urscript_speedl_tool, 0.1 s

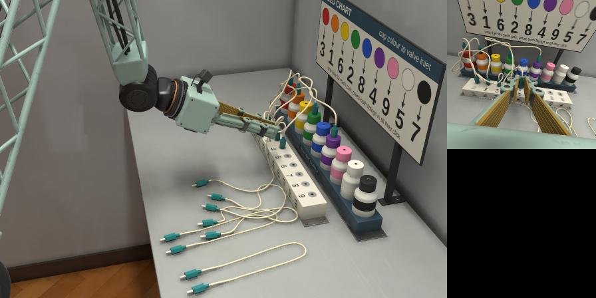R 103 646 1108, 88 44 20, 23 -2 -97, 14. Base. Camera 1630, 0 54 84, 100 1 0

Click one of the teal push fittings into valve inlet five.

speedl(in_tool([-0.023, 0.003, 0.098, 0.00, 0.68, 0.07]), a=5)
rq_move(255)
set_base([0.000, 0.000, 0.00])
